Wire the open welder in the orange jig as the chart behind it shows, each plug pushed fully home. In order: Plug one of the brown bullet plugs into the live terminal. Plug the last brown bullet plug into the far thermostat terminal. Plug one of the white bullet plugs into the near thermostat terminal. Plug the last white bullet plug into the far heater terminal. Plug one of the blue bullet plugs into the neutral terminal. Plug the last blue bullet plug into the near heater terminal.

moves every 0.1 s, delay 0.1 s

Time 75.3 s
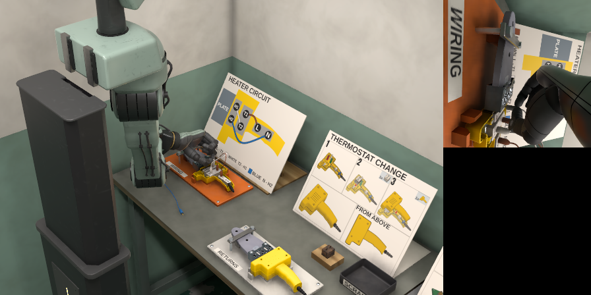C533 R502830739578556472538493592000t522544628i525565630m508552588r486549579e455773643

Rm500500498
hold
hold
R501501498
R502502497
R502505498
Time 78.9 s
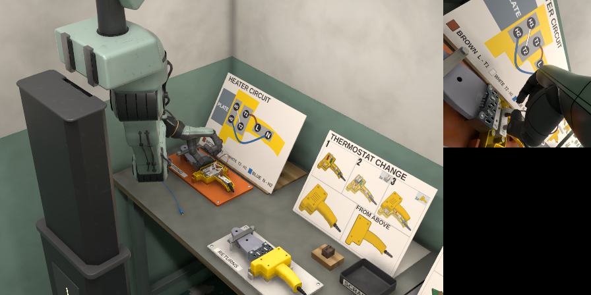C533 R500827736542587474584474548006t522538629i524575631m508553590r486549580e456771647

R502500499506507501500
R501500499505504501500
R501500500
hold
hold
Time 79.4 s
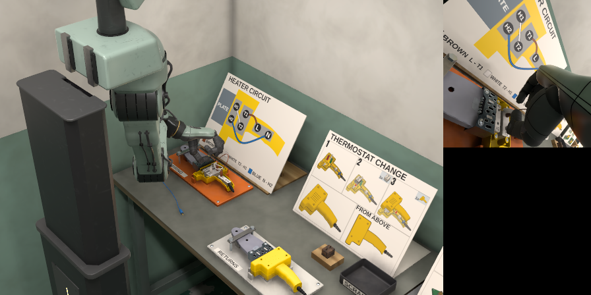C533 R500827735539590478588471539006t522538629i524575631m508553590r486549580e457771647

R500500500499500500500
R501501500497501501500
R501503499496501503500
R502503499495500503500
R502503500495500503500
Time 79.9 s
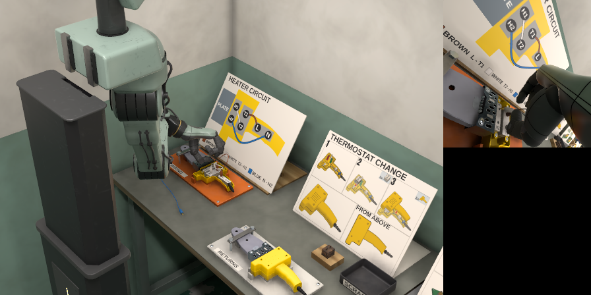C533 R501828735536589474589475539006t522538629i524575631m508553590r486549580e457770649

R502503500495501503500
R502503499494501504500
R502503500495501504500
R502504500496501503500
R502506498496500502500
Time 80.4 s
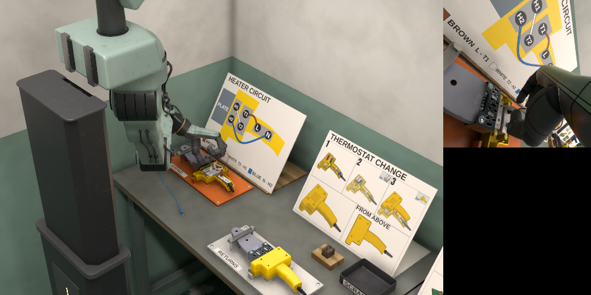C533 R501830734530588465590485540006t522538629i524575631m508553590r486549580e458766654

R502506498498500501500
R501504498
R501502499
hold
R500500500
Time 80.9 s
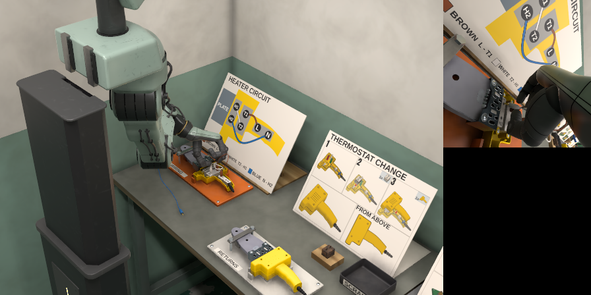C533 R502832734529588462591487540006t522538629i524575631m508553590r486549580e459765655

hold
R501500499503499503500
R503501499506499505500
R503501498504500504500
hold
hold
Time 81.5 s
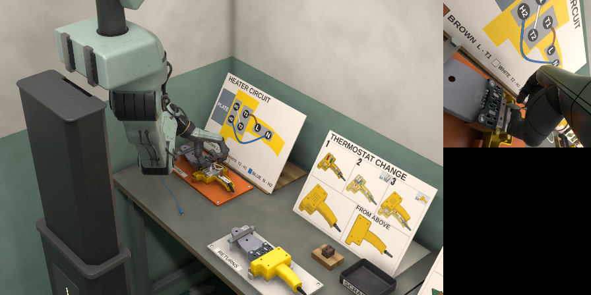C533 R503832733525591467591490540006t522538629i524575631m508553590r486549580e460768651

hold
hold
Ri500498500
R500500500t500504500i501495500
Ri501495500
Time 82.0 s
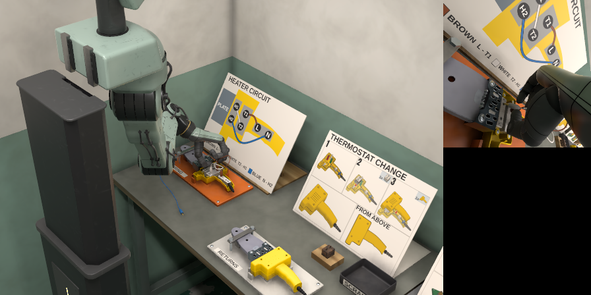C533 R503832733525591467591490540006t522538629i524574631m508553590r486549580e460768651

Rt500504500i501495500
Rt500503500i500495500
Rt500503500i500495500
Rt500503500i500499500
Rt500504500
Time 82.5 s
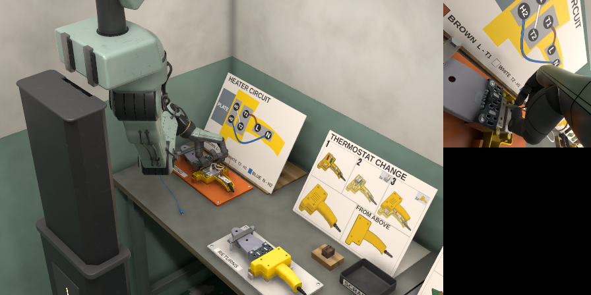C533 R503832733525591467591490540000t522543629i525566631m508553590r486549580e460768652

Rt500502498i501496498m500500499r500500499
Rt501507496i502491496m500500496r500500496
Rt502511493i503486492
Rt502513493i503486492m500500496r500500496
Rm500500496r500500497
